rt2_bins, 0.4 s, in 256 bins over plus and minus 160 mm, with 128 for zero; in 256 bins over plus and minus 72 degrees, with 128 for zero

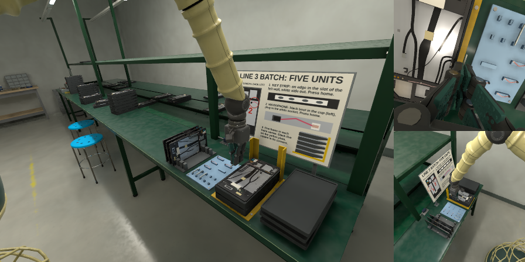R 771 -340 85, -1 0 -100, 21 98 0, 1. Camera 192 -614 503, 71 57 -41, 59 -80 -9

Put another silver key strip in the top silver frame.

0 136 117 122 128 128 128 255
